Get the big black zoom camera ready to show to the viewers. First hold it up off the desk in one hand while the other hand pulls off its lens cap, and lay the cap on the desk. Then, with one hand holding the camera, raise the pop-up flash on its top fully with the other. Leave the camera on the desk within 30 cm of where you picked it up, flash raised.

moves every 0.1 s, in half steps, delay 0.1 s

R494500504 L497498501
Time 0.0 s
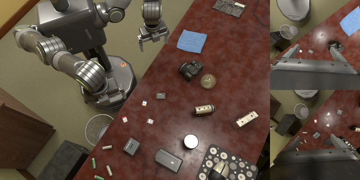C565 R452669315500600500596500530110e399640359 L497692393500600500595500530110e498613462

L499498502500498500500
L507496498498494499500
L519494494496486499500
L535492491494474500500
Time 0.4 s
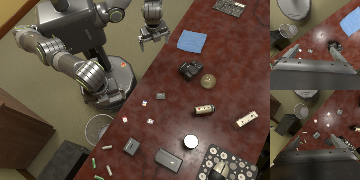C565 R452669315500600500596500530110e399641359 L498692392500600499594500533110e499613462

L549492488491464501500
L562494488489454502500
L574498488489444502500
L584504490488436504500
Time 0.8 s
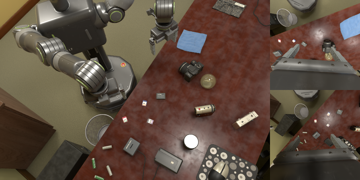C565 R452669315500600500596500530110e399641359 L510691389500600492580505560110e509623466

L591512494489428507500
L594524497492422510500
L594538504496418511500e542590500
L590550511498416512500e544602496
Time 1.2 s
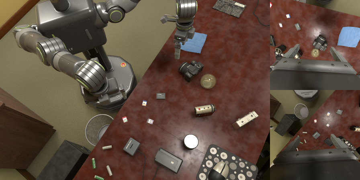C565 R452669315500600500595500530110e399641359 L531695387499599485534514593110e522642468

R492502506 L582560514501418515500e539608493
L571570517505420517500e529606489
Re501498504 L555572518507426515500e522602485
L540570519508434513500
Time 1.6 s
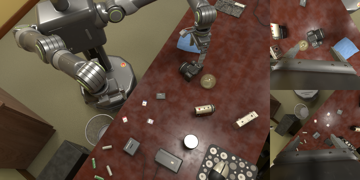C565 R452669315500600500596500530110e399638360 L549709389496599485472513595110e530664467

L529564514510444514500
L519554511509456512500
L509540510508470507500
L503522510505482504500
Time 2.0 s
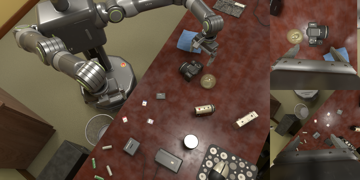C565 R452669315500600500596500530110e399640359 L555723391490599490437502578110e532680464

L499508504502492501500
L497500503
hold
hold
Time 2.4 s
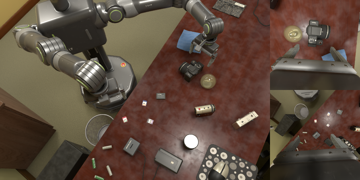C565 R452669315500600500596500530110e399640359 L556725392490599491433500574110e533684463

hold
R492500506
L497496503
L494494504
hold
L496496505
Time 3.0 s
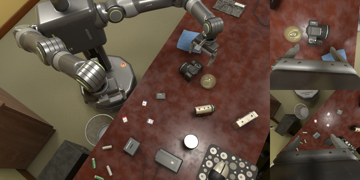C565 R452669315500600500595500530110e399640359 L555725392490599491433500574110e532683463

hold
hold
R497502503501502496468 L497506503500500500480
R499506502505506491500e496516486 L497512503
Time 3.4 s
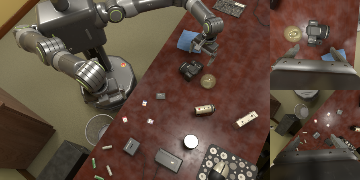C565 R452669315500600500596500530110e399640359 L555725392490599491433500574110e532683464

R501508498509510486500e492526476 L495520502
R504510495512514483500e487532470 L494528500
R506512494516516478500e486534467 L494536500
R511514493519518477500e485532471 L494542500
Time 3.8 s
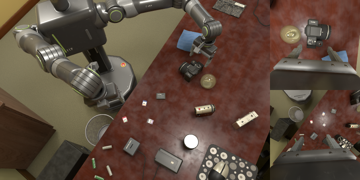C565 R454670313511599507597487521078e397645354 L555731392490599491433500574090e532686464

R511514493519520477500e485532471 L494546500498502499500
R511512493519520477500 L494542500
R511514493521520478500 L492534499500500500500
R512512491521520478500 L494526500
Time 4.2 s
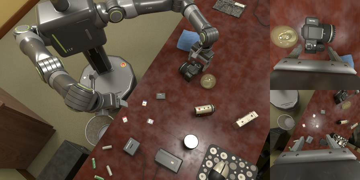C565 R458674310530594518595469503078e393653347 L554741391490599491433500575090e532692464

R513510492521520478500 L496520501
R513512492521520478500 L497514501500500500465
R513512492521522478500
R513512492522520480500
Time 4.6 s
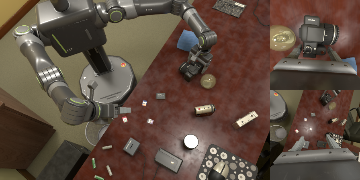C565 R462676308549583527587455482078e390662341 L554745391489599491433500574090e531697463

R511510493519518481500
R510508495516516485500
R507506498513512488500
R502502501509506493500
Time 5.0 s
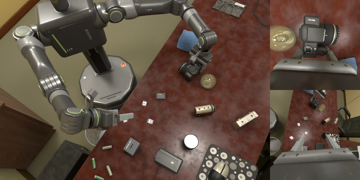C565 R465679305562572530577448464078e387672338 L554745391489599491433500575069e531697463

hold
R497498503501502498500
hold
hold
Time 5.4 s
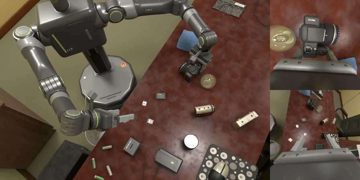C565 R466679305565569530575447460078e386674337 L554745391489599491433500574069e531697463

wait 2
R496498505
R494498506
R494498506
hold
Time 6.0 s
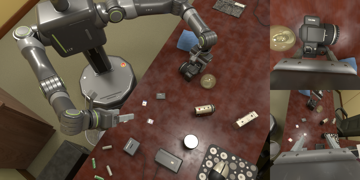C565 R466679305565570530575447461078e386675337 L554745391489599491433500575069e531697463

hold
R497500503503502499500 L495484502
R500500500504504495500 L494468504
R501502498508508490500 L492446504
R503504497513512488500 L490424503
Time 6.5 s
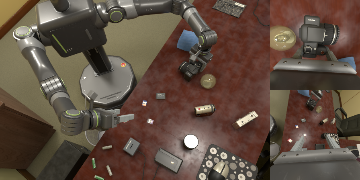C565 R466679305567568531574447459078e386676337 L553743391489599491433500575069e531695464

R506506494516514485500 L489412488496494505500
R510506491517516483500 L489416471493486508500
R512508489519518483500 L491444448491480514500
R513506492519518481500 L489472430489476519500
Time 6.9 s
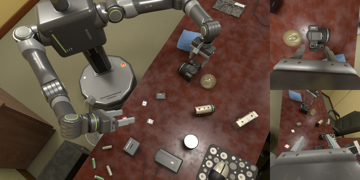C565 R468680303577557530563444445078e384684335 L552725388487598488430500571070e533687461

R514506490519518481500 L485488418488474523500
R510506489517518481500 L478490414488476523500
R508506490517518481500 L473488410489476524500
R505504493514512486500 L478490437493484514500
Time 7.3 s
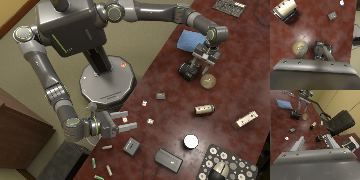C565 R472682301587541526546446430078e382694336 L549721370474593476418492557055e533698444

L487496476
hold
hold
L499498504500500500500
